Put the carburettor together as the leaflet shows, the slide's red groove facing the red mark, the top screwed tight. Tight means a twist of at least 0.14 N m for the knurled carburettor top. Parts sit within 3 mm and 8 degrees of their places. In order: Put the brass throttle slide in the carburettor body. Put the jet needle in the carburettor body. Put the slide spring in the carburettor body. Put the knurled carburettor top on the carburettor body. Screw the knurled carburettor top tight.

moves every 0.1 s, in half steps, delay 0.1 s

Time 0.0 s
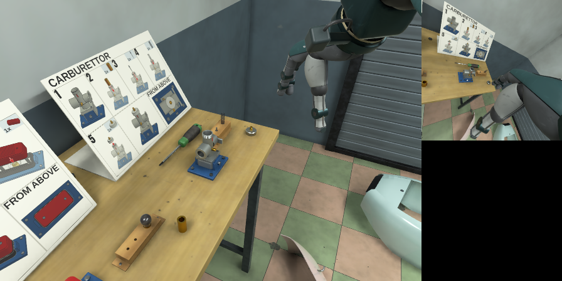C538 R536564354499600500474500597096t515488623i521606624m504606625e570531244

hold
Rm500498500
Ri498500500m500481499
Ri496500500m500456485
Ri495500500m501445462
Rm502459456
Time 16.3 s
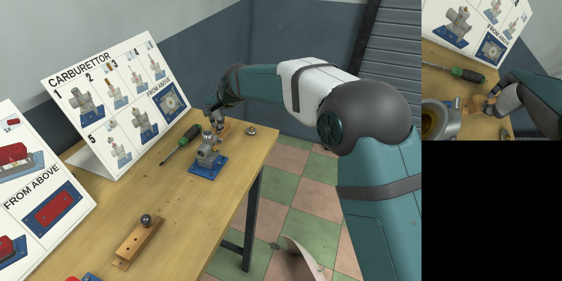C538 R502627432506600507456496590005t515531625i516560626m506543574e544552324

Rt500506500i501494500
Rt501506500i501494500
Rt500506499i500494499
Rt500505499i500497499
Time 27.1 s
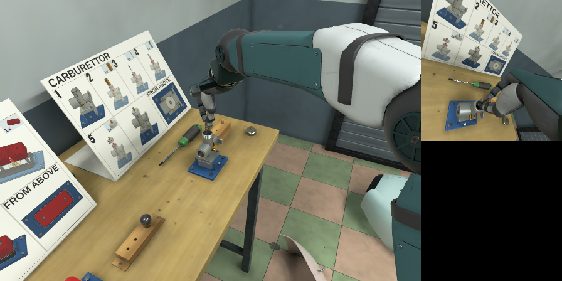C538 R496603404501600499456501590002t515534624i516557625m507543570e549537301

R506500502
hold
hold
hold
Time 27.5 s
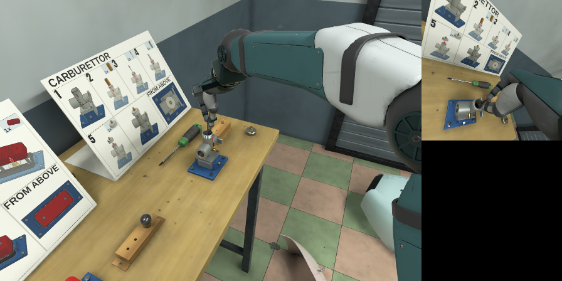C538 R497603404501600500457501590002t515534624i516557625m507543570e549537301

R502498501
R503498502500502500500
R505500503
hold
R502500501
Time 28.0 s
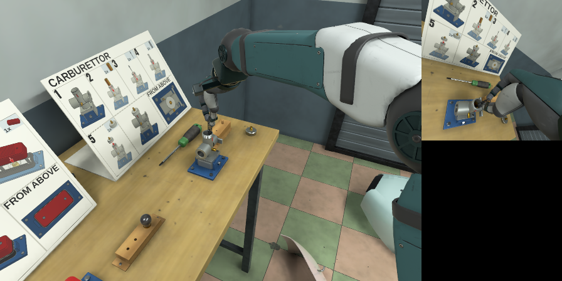C538 R498603405501600499457501590002t515534624i516557625m507543570e550537301

R502500501
hold
R502500501
hold
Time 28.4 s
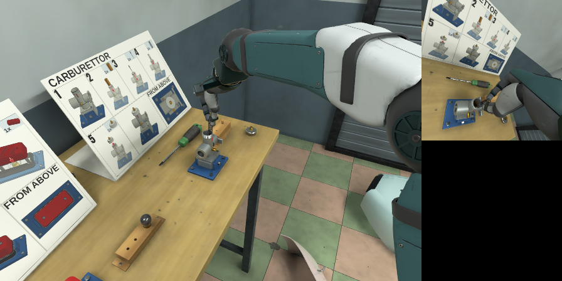C538 R498603405501600499457501590002t515534624i516557625m507543570e550537301

hold
hold
R502498501
R501496503
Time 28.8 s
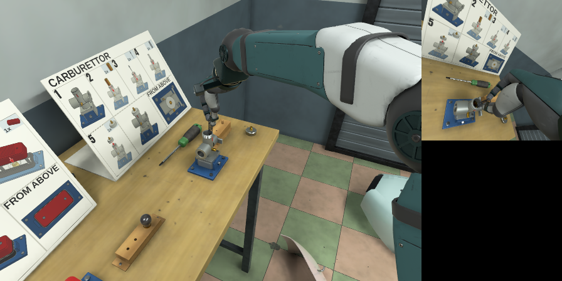C538 R498603405501600499457501590002t515534624i516557625m507543570e550537301

R500496500
R500496500
hold
R502500501
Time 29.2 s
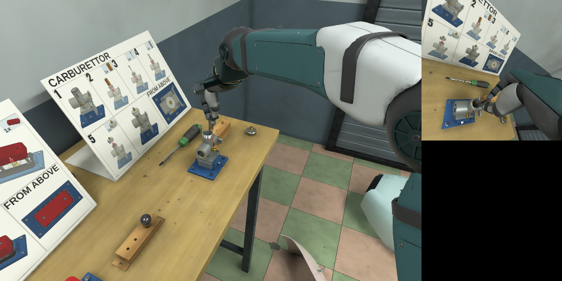C538 R498602405501600500457501590002t515534624i516557625m507543570e550537301

R502500501
hold
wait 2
R497500498
R493502496
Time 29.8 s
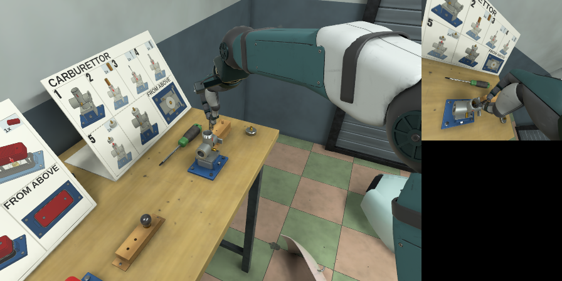C538 R498602405501600500457501590002t515534624i516557625m507543570e550537301

R493504496
R493506496500498500500
R497506498
R498508499
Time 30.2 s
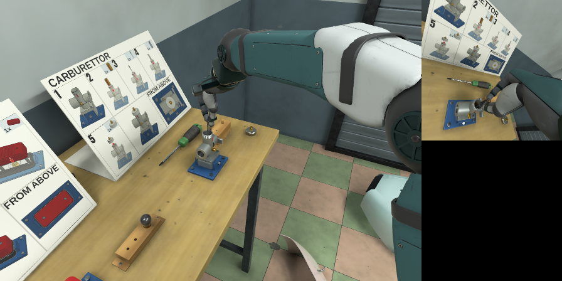C538 R497603404501600499457501590002t515534624i516557625m507543570e549537301

R500506500
R502504501
R502504501
R500506500
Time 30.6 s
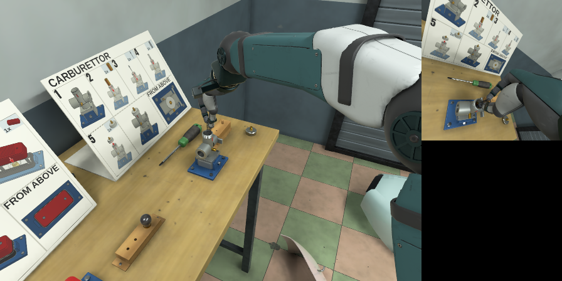C538 R497604405501600500457501590002t515534624i516557625m507543570e549537301

R500508500
R501508498
R499506497
R497502498
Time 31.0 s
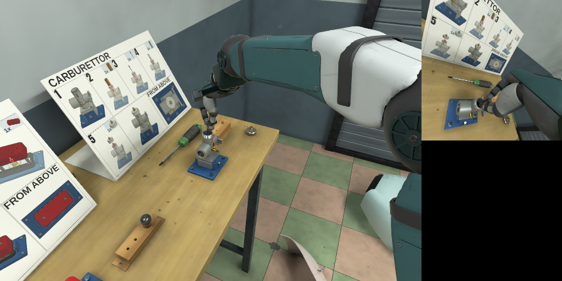C538 R497605404501600499457501590002t515534624i516557625m507543570e549538301

R495500497
R495500497
hold
R497498498500498500500
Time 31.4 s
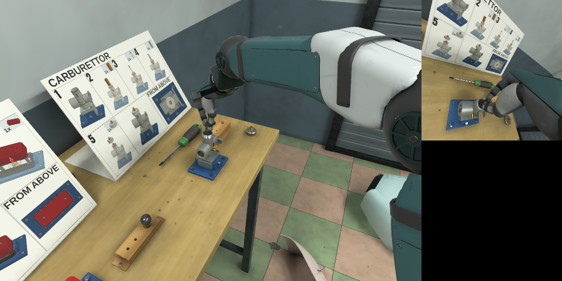C538 R496606404501600499456501590002t515534624i516557625m507543570e549537301

R498492499
R500484500500500500500
R502482501
R502482501
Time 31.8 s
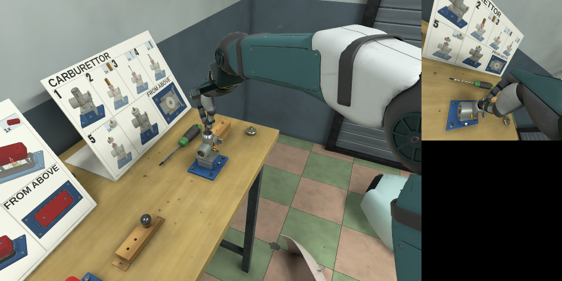C538 R496603404501600499456501590002t515534624i516557625m507543570e549537301

R502488501
hold
hold
hold
R498506506490500496500
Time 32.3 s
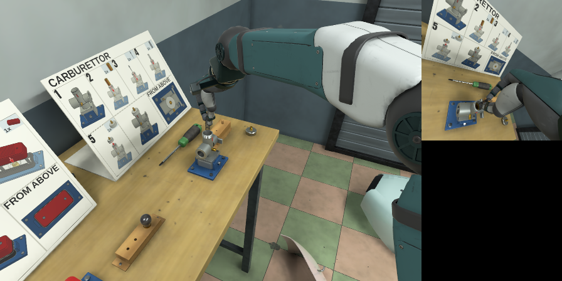C538 R496602404501600499456501590001t515534624i516557625m507543570e549537300

R495510511480500490500
R494518513479500489500
R496520510484500492500
R499520502
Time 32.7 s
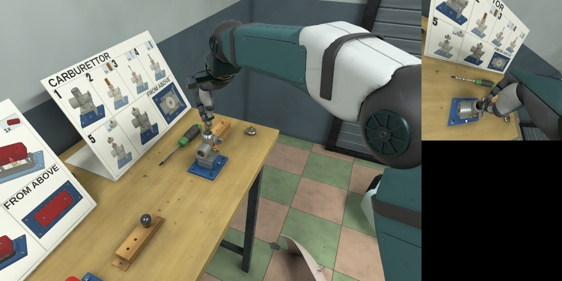C538 R495604405506599489456513589001t515534624i516557625m507543570e546541307

R501520498497500498500
R500514500500500500500
R501510503503500502500
R501506498513500506500
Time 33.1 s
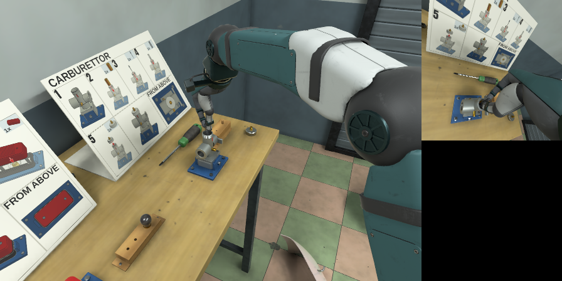C538 R495607405508599485457517588001t515534624i516557625m507543570e545542310

R504504490521500508500
R507502485524500511500
R506502487522500509500
R504500493515500507500
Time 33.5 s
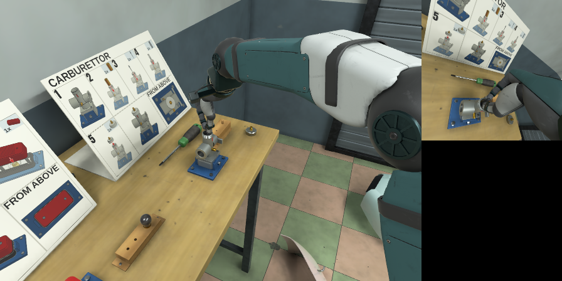C538 R496609404502600497456503590001t515534624i516556625m507543570e548538303

hold
hold
hold
Ri500498500m500500499
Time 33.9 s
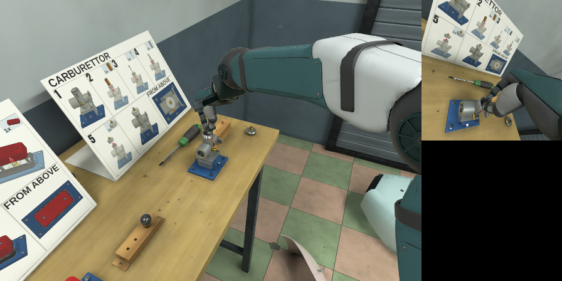C538 R496609404499600504456496590001t515534624i516557625m507543570e550537300

Rt500501500i500499500
Rt500499500i500501500m500500501
R502496501t500497500i500503499m500500501
R506486509t500495500i499505500
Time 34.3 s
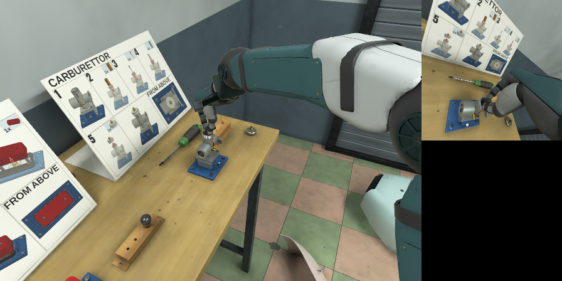C538 R496609404499600504456496590003t515533624i516558626m507543570e550537300

R516478520500504500500t500484500i499518500m500500502
R539488543500510500500t500484500i499518500
R562504567500516500500m500500502
R575512583499520502500t500495500m500500502
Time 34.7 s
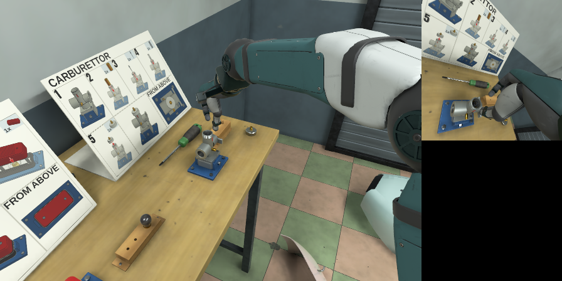C538 R500606408500600504459496591023t515520625i515572625m507543572e550538302

R582512587502520501500i500502500
R585512590502520501500
R583516590502520501500
R576530581502516501500
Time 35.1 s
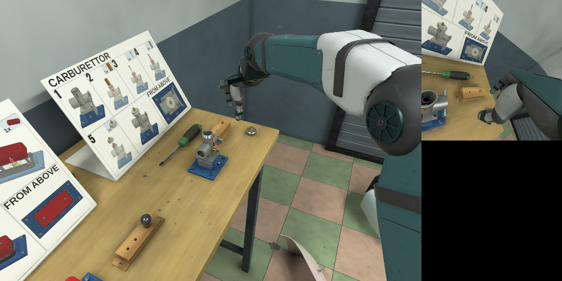C538 R516608427499600504473496596031t515515625i515578625m507543574e551543314

R568546569502514501500
R545562545
R524574522501504498500
R509568508
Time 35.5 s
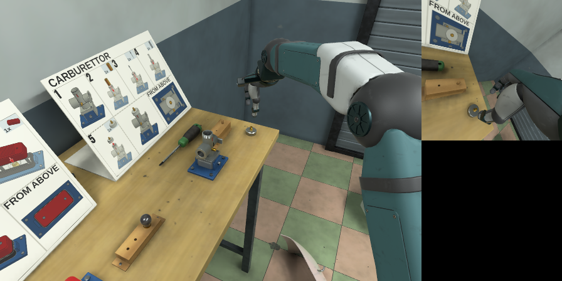C538 R529620441499600504483496598031t515515625i515578625m507543574e554552327

R505550503
R503526499
hold
R500500500
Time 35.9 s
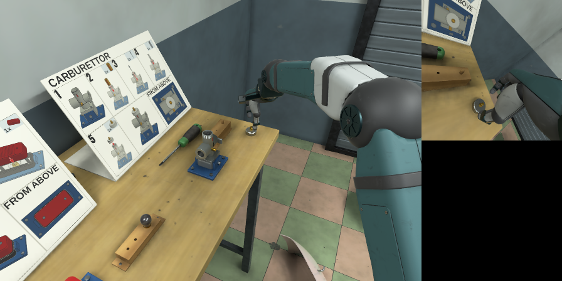C538 R530629442500600504483496598031t515515625i515578625m507543574e553553328

hold
R500502500
R500510500
R500520500
R500528500
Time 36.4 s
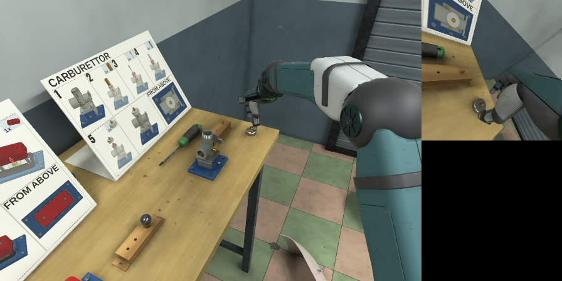C538 R530629442499600504483496598031t515515625i515578625m507543574e553554328

R500530500
R500530500
R500524500
R500514500
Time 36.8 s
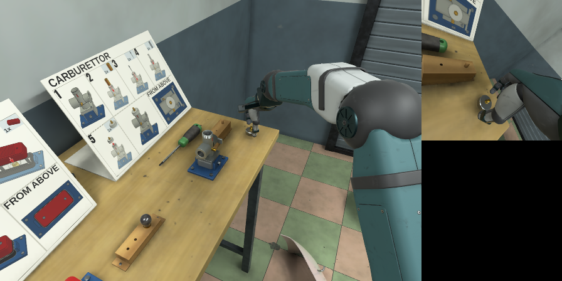C538 R530636442500600504483496598031t515515625i515578625m507543574e553555330

hold
hold
Rt500506500i500495501
Ri500495500
Rt500506500i500495500
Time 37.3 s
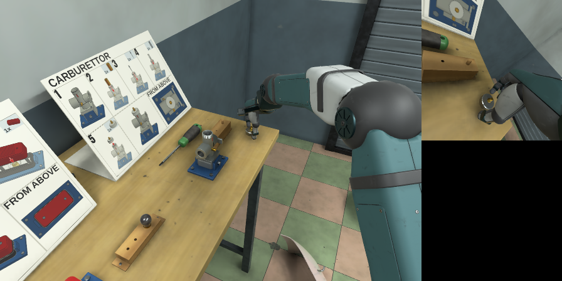C538 R530637442500600504483496598030t515516625i515577625m507543574e553556330

Rt500505500i500494500
Rt500505500
Rt500505500i500494500
Rt500505500i500496500
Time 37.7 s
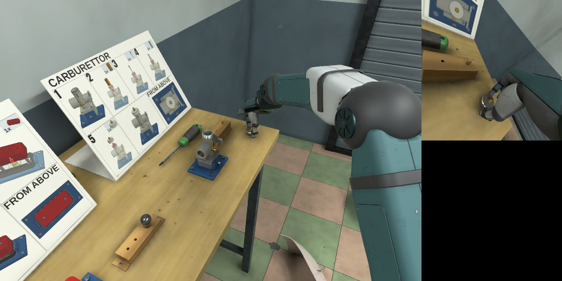C538 R530637442500600504483496598020t515522625i515570626m507543574e553556330

R500498500t501504499i501495499
R498484499t501509498i502491498m500500498
R497466498500500500500t501513496i502486496m500500497
R488440485500498500500m500500497
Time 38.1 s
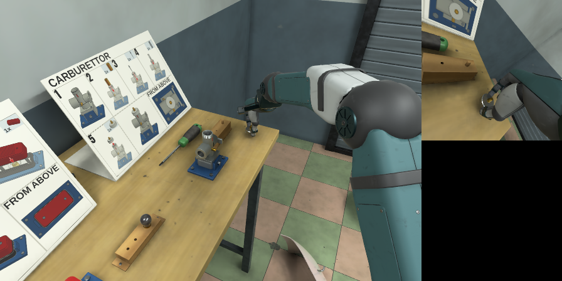C538 R530635442499600504483496598017t515524625i516568626m507543573e553555330

R477422473500496500500t501514496i502486496m500500497
R460412455500492500500m500500497
R446414442500490500500m500500497
R438424430500488500500
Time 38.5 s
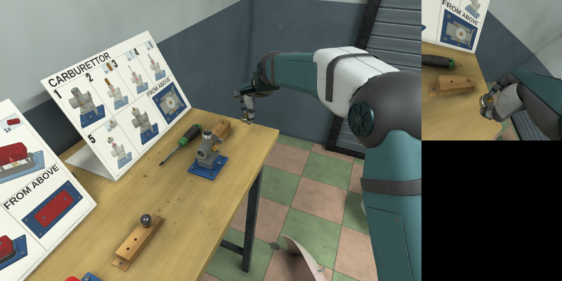C538 R524619435499600504479496598017t515524624i516568625m507544569e553549323

R432438424500486500500t501514497m500500497
R425456420498484499500
R424474419498482499500m500500497
R427492421498482499500
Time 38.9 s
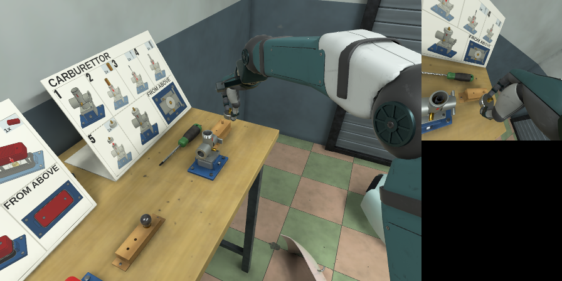C538 R508606417499600504466495594017t515524624i516568625m507544565e551539306

R433502427499484502500m500501498
R447506445499488502500
R462506462497492501500
R478504482
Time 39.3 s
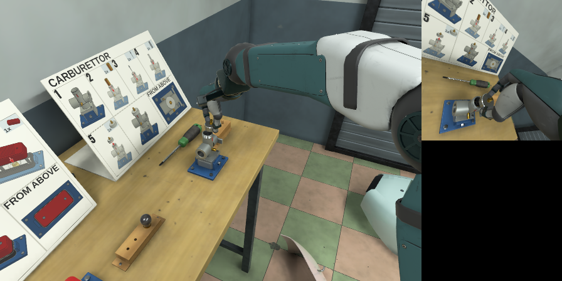C538 R497607405498600504458496591017t515524624i516568625m507545564e550537300

R491502492500498500500
hold
hold
R499508502500498500500
